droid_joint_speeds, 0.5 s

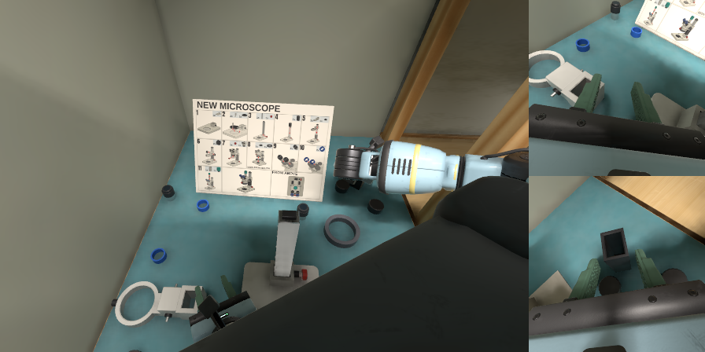R joints 62 63 -74 96 21 -83 111, 481 -543 94, 30 -67 -68, -91 -41 -1, 53. L joints 23 8 -73 113 -50 -88 64, 342 -15 99, 88 4 -48, 0 -100 -8, 46. Torso joints 484. Base. Head -26 47. Camera 129 -35 646, 61 -30 -73, -44 -90 0

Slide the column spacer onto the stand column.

[-0.01, -0.09, -0.09, -0.30, -0.03, 0.23, 0.01, 0.51, 0.00, 0.00, 0.00, -0.01, 0.00, 0.00, 0.01, 0.58, 0.002, 0.000, 0.000, 0.000, 0.00, 0.00]
